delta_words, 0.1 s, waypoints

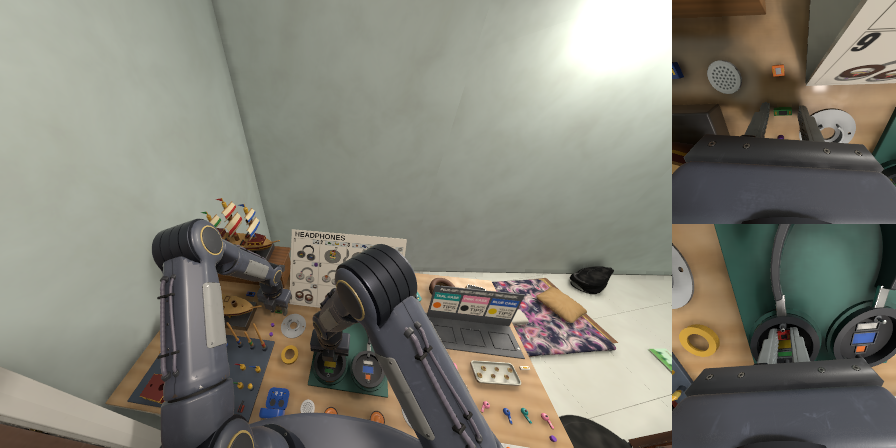R -15 779 292, 0 100 0, 99 0 -13, 17. L -217 794 457, 0 100 0, 97 0 -25, 41. Base. Camera 808, 0 63 78, 100 0 0

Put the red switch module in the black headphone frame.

R right 0 tipaway 0 open 5 L right 0 tipaway 0 close 20 B501501500
